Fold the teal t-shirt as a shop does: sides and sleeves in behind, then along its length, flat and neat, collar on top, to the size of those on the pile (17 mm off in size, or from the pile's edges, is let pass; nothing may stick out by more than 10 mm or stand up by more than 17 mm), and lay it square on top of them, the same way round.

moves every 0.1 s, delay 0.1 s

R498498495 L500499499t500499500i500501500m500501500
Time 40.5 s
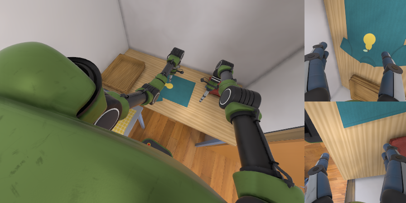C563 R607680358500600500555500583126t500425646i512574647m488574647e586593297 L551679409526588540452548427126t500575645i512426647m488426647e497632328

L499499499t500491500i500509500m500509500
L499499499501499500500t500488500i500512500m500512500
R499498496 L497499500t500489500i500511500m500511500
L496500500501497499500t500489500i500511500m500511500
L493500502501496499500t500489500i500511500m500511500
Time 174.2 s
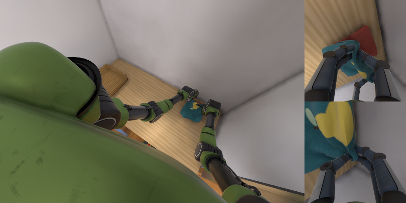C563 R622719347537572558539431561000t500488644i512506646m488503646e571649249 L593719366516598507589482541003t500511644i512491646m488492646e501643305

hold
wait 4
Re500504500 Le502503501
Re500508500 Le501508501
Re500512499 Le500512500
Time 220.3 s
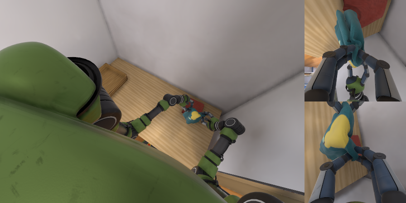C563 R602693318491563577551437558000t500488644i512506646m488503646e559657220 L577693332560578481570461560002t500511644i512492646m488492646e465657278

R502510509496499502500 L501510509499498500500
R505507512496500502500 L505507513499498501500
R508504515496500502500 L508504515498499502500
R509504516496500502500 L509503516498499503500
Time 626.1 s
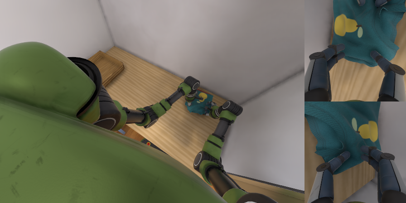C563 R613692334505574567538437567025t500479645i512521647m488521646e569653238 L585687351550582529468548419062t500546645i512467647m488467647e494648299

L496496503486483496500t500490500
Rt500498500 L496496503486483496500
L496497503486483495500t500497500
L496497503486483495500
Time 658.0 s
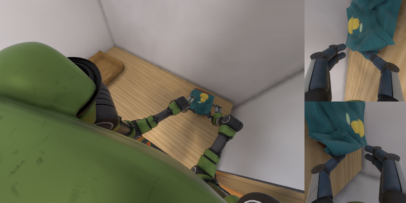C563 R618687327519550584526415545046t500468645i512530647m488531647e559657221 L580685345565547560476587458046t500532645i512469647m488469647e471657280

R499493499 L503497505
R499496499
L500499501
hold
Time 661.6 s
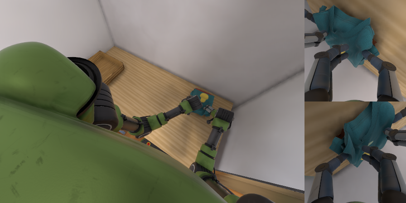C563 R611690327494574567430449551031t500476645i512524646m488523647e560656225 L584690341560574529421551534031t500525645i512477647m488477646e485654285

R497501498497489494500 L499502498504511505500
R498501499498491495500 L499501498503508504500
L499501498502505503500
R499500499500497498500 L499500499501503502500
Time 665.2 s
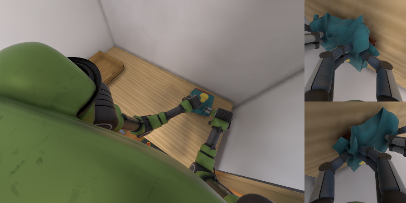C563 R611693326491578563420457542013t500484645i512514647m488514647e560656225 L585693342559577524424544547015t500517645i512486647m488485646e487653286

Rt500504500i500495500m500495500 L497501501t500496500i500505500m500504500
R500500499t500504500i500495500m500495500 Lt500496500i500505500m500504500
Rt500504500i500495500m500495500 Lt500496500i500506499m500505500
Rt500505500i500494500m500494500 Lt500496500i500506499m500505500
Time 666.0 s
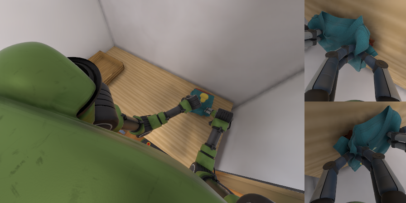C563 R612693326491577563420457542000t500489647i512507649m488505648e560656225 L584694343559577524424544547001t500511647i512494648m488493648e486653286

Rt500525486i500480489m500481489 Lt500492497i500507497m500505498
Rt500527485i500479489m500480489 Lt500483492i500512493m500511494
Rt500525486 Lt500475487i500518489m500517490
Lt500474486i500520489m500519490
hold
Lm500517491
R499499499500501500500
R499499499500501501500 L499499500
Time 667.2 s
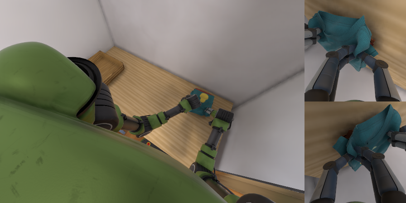C563 R612693326491577563421455542000t500491646i512505647m488503647e560656225 L584693343560576524424545547000t500510645i512495647m488496646e486653286

R500490499504506507500 L498490501495495493500
R501487499505507509500 L498486501494493491500
R501485500506509511500 L497485502494492490500
R501484500506509512500 L497484502493492489500
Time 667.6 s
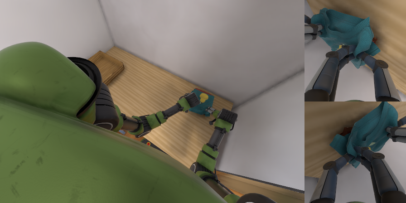C563 R613689326489573568429447546000t500491646i512505647m488503647e560656225 L584690344565573524425554539000t500509645i512495647m488496646e484654286

R501484500506509512500 L497484502493492489500
R501484499506509512500 L497483502493491489500
R501484500506509512500 L497483502493491489500
R501483500506510512500 L497483502492491489500
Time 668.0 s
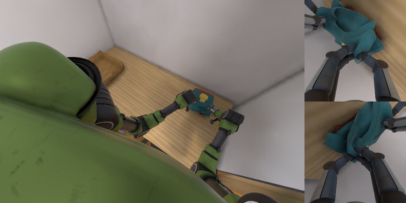C563 R613684326487566574443434548000t500491645i512505647m488503647e561656225 L583684345571566525430566526000t500509645i512495647m488496646e482654286

R501483500506510512500 L497482502492492488500
R501483500506510512500 L497482502492492488500
R501482500506509513500 L497482502493491489500
R500481501506509513500 L498481503492491490500
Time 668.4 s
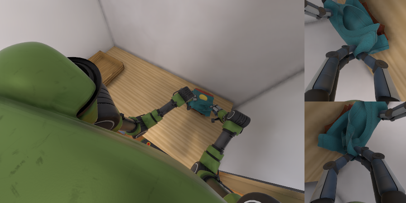C563 R614678327487558580460423549000t500492645i512505647m488503647e562656225 L583678345577558527438577512000t500509645i512495647m488496646e479655286

R500481502505509513500 L498481503491491490500
R500481502503509513500 L498480504490492490500
R500480502503509513500 L498481504490492491500
R500480502503509514500 L499480504490492491500
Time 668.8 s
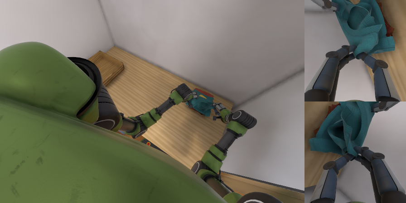C563 R614671328488551585478415548000t500492645i512505647m488503647e564656226 L582671347580552529447585497000t500509645i512495647m488496646e478655286

R500480503503509514500 L499480504490491491500
R500479503503509514500 L499479504489491490500
R500479503503509513500 L499479504489491490500
R500480502503509513500 L499479504490492491500
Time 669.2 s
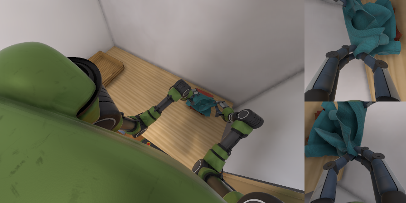C563 R614663329490546588500411546000t500492645i512505647m488503647e566655229 L582663349583546532459589478000t500509645i512495647m488496646e478655288

R500480502503509513500 L499480504490492491500
R500482502503508512500 L498482504491493492500
R500484502503507511500 L498485502492494493500
R499487502502505508500 L499487502494495494500
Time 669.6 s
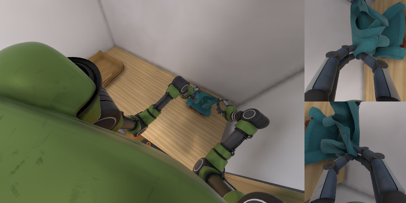C563 R615658330492542591516411542000t500492645i512505647m488503647e568655229 L582658350584542534469589466000t500509645i512495647m488496646e479655289

R499490501501504506500 L499490501496496495500
R499493500501503504500 L499494501497497497500
L499496500
hold
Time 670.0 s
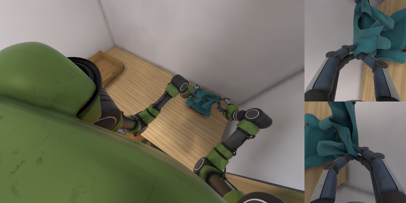C563 R615655331494540591525412540000t500492645i512505647m488503647e569654230 L582655351584540536475588460000t500509645i512495647m488496646e479655289

hold
hold
hold
hold
hold
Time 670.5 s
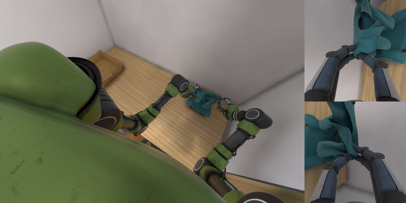C563 R615654331494540592525412540000t500492645i512505647m488503647e569655230 L582654351584540536475588460000t500509645i512495647m488496646e479654289

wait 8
R499498500
R499495500 L499495499
R499487499e502490502 L499488499e501491501
R499479499e501482501 L499478499e501482501
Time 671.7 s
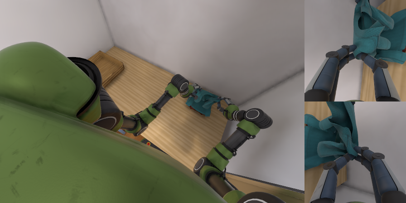C563 R615654331494540592525412540000t500492645i512505647m488503647e569654230 L582654351584540536475588460000t500509645i512495647m488496646e479654289

R500470499e502474502 L499470500e502474502
R499468499e502473502 L499468499e502473502
R499470499e502473502 L499470500e502473502
R499473499e501474501 L499472499e501474501
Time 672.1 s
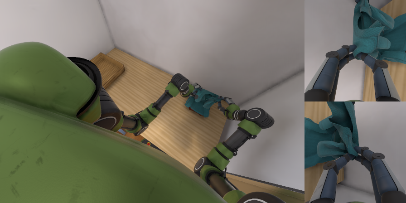C563 R615652331494540592525412540000t500492645i512505647m488503647e570653231 L582652351584540536475588460000t500509645i512495647m488496646e480653290

R499474500e501474501 L499473500e501474501
R499473500e501474501 L499473499e500474501
R499473499e501474501 L499474499e500474501
R499476499e500474500 L499477499e499475500
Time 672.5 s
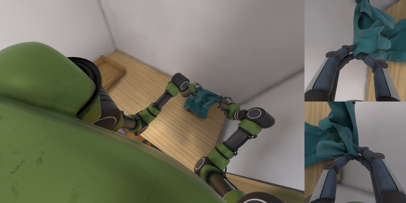C563 R615652331494540592525412540000t500492645i512505647m488503647e570654231 L582652351584540536475588460000t500509645i512495647m488496646e480654290

R499482499e498477498 L499483499e498477499
hold
hold
hold
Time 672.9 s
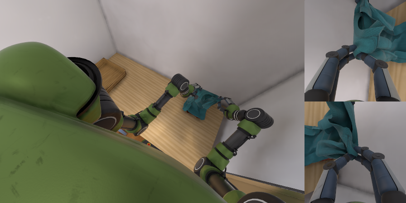C563 R615654331494540592525412540000t500492645i512505647m488503647e569654231 L582654351584540536475588460000t500509645i512495647m488496646e479654289

L499498500
hold
hold
L498499499
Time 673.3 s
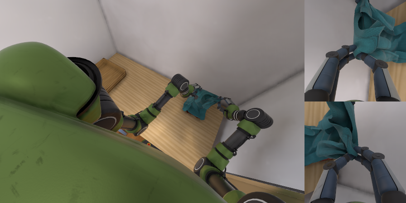C563 R615654331494540592525412540000t500492645i512505647m488503647e569654230 L582654351584540536475588460000t500509645i512495647m488496646e479654289

R499499499
B499500500
B494503500
B486507500
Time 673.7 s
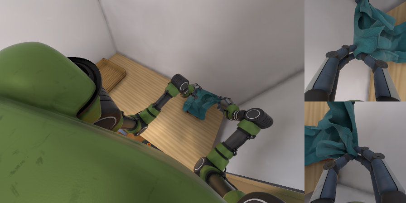C563 R615654331494540592525412540000t500492645i512505647m488503647e569654230 L582654351584540536475588460000t500509645i512495647m488496646e479654289

B476511499
B467515499
B458519499
B451522499
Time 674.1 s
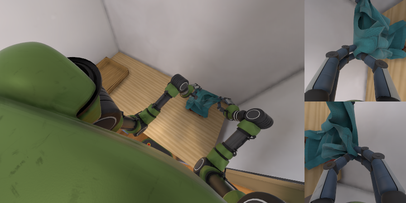C563 R614654330494540592525412540000t500492645i512505647m488503647e569654230 L581654350584540536475588460000t500509645i512495647m488496646e479654289

B446524499
B442526499
B439528498
B438529498
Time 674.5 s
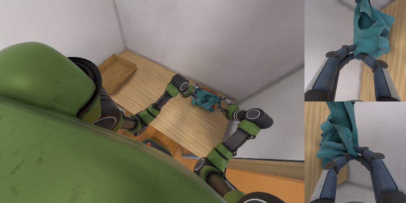C563 R615654330494540592525412540000t500492645i512505647m488503647e572654232 L582654350584540536475588460000t500509645i512495647m488496646e482654291

B437529498
B438529499
B441528499
B445525499
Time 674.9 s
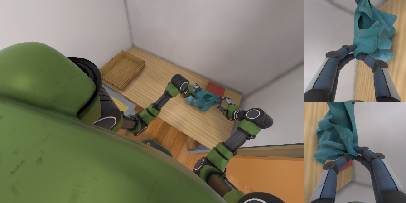C563 R615654331494540592525412540000t500492645i512505647m488503647e572654232 L582654351584540536475588460000t500509645i512495647m488496646e482654291

B450522499
B456520499
B464517499
B473513499
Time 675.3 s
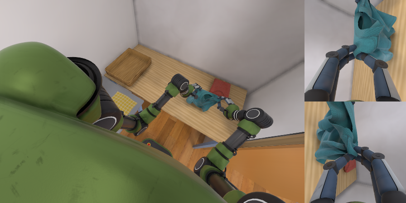C563 R615654331494540592525412540000t500492645i512505647m488503647e572654233 L583654351584540536475588460000t500509645i512495647m488496646e482654291

B482508499
B491504500
hold
hold
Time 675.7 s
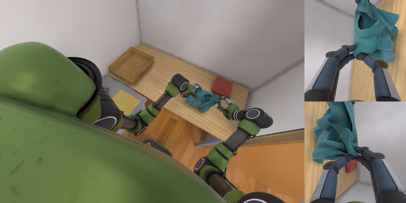C563 R616653331494540592525412540000t500492645i512505647m488503647e571654231 L583653351585540536476588460000t500509645i512495647m488496646e481654290

hold
hold
hold
hold
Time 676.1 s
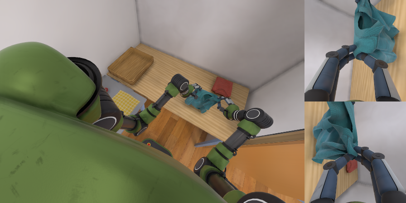C563 R615654330494540592525412540000t500492645i512505647m488503647e569654230 L582654351584540536475588460000t500509645i512495647m488496646e478654289

hold
hold
L500500500
hold
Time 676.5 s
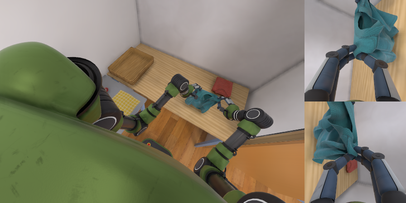C563 R615654331494540592525412540000t500492645i512505647m488503647e569654231 L582654351584540536475588460000t500509645i512495647m488496646e479654289

hold
hold
hold
hold
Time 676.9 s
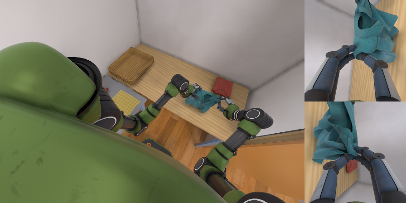C563 R615654331494540592525412540000t500492645i512505647m488503647e569654230 L582654351584540536475588460000t500509645i512495647m488496646e479654289

hold
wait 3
R498499498 L498499499
R497499498 L497499498
R495499496 L495499497
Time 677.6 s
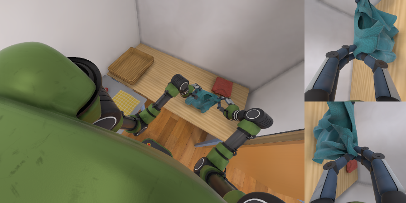C563 R615654330494540592525412540000t500492645i512505647m488503647e569654230 L582654351584540536475588460000t500509645i512495647m488496646e479654289

R493499495 L493499495
R489500493501500499500 L489500493501500499500
R485500490 L485500491
R481500487502501499500 L481500488502501499500
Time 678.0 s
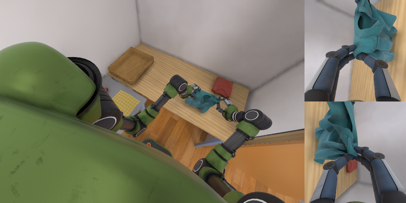C563 R612654329494539592525411539000t500492645i512505647m488503647e567655229 L579654349585539536476589460000t500509645i512495647m488496646e477655288

R477499485502501499500 L477499486502501499500
R474500483502501499500 L474500484502501499500
R471500481502501499500 L472500483502501498500
R470501479502501499500 L471501482502501498500
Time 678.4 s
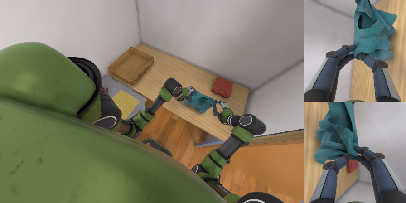C563 R605654324496537593524410537000t500492645i512505647m488503647e561656223 L572654344585538536476590463000t500509645i512495647m488496646e471656283

R470500479502501498500 L470500481502501498500
R470500479502500498500 L469500481502501499500
R470500479503500498500 L470501481502501499500
R470501480 L470502481502501498500
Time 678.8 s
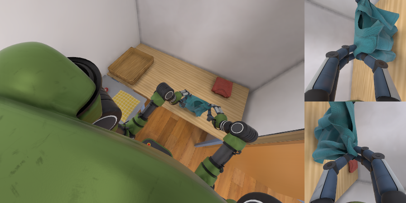C563 R595654317498535594522409535000t500492645i512505647m488503647e552657213 L562654338587535536477591465000t500509645i512495647m488496646e461657275

R470503480503501499500 L470503481502501498500
R471505481502501499500 L470504482502501498500
R472507481502501499500 L472507483502501499500
R474511484 L473511486
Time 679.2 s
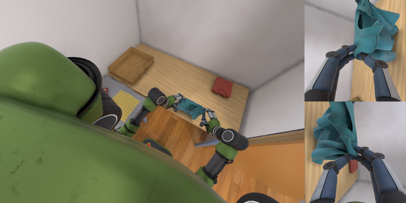C563 R584655311499533594521408532000t500492645i512505647m488503647e544656201 L552655332588533535479592468000t500509645i512495647m488496646e451656265

R476515486 L476515488
R479520489499500500500 L479519491
R484523492 L483523494499499501500
R489527496497500502500 L488527497497499502500
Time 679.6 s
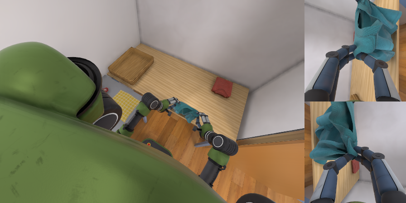C563 R577661307499533595521408532000t500492645i512505647m488503647e539652190 L544661329588532535479592468000t500509645i512495647m488496646e443653256

R493529500496500503500 L492529500496500503500
R498531503496500503500 L497531503496500503500
R501532505496500503500 L500532506496500503500
R504533506496500503500 L503533507495500503500
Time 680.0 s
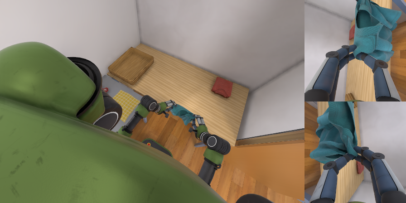C563 R574673307498537593524410536000t500492645i512505647m488503647e539652187 L541673329587537534476590464000t500509645i512495647m488496646e442652252

R505534507495500503500 L504534507495500503500
R505534507495500503500 L505534508495500503500
R505533508495500503500 L505533508496500503500
R505533508495500503500 L505533508496500503500
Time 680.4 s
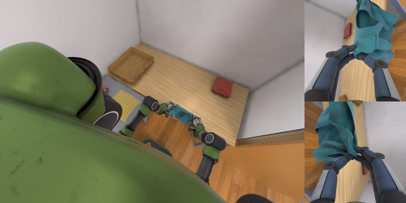C563 R576683309497541591527413540000t500492645i512505647m488503647e540653190 L543683331585541532473587459000t500509645i512495647m488496646e444653255

R506532508495500503500 L505532508495500503500
R506531508495500503500 L505531508495500503500
R505528507496500503500 L505527508496499503500
R504524506496500502500 L504524507497499503500
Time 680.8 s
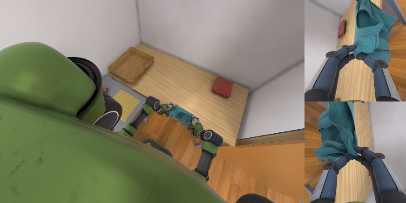C563 R578695312495546589530416545000t500492645i512505647m488503647e543654195 L545695334584546529470584455000t500509645i512495647m488496646e448655259

R503519505497500502500 L503519505497500503500
R502514503 L502515503
R502510502498500501500 L501510502498500501500
R501506501 L500506501
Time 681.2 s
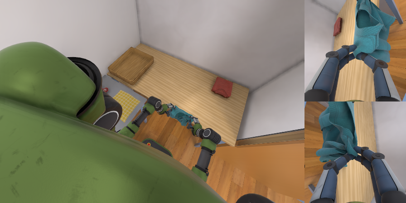C563 R579702314494549587532418548000t500492645i512505647m488503647e545655199 L546702336583549528468582452000t500509645i512495647m488496646e451655262

R500503500 L500504500
hold
hold
R500500499
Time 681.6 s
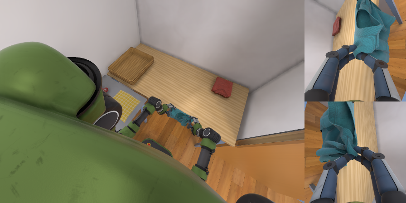C563 R579703314494550587533419549000t500492645i512505647m488503647e546656200 L546703337582549528468581451000t500509645i512495647m488496646e452656263

hold
hold
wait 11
R500501500 L500500500
R501502502499500501500 L501502502499500501500
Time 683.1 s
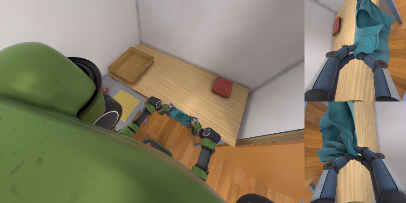C563 R579703314494550586533419549000t500492645i512505647m488503647e546656200 L546703337582550528468581451000t500509645i512495647m488496646e452656263

R503506505497500502500 L503506505497500502500
R505510509495501503500 L505510509495500504500
R508514512494501504500 L507514512494500504500
R509516513493500504500 L508516513493500505500
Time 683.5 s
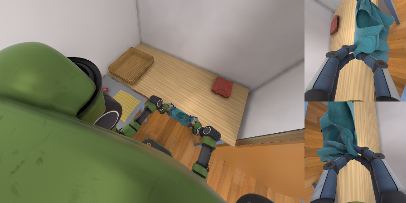C563 R581706317493553585535422552000t500492645i512505647m488503647e547656203 L548706339581553526465578448000t500509645i512495647m488496646e454656266

R510516514493500504500 L509516514493500505500
R509515514492500505500 L510514515493500505500
R510513515492500505500 L510513516492500505500
R511512516491500505500 L510512516492500506500
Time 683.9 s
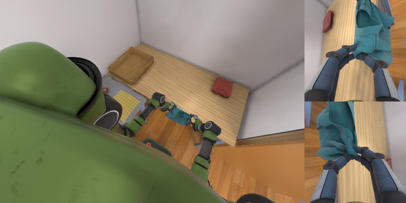C563 R584712321490559580539429558000t500492645i512504647m488503647e552657212 L551712344578559521461571442000t500509645i512495647m488496646e460657273

R512511517491500505500 L511511517492500506500
R512511517491500505500 L511510517492500506500
R511510516492500505500 L511510517492500506500
R510509515493500505500 L510509515492500505500
